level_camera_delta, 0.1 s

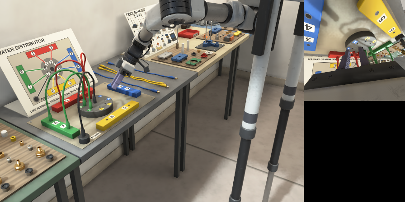R -173 548 1179, -55 81 -21, 24 -10 -97, 26. Base. Camera 641, -1 47 88, 100 2 0

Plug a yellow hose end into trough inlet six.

R523495523498507482500 B500500500
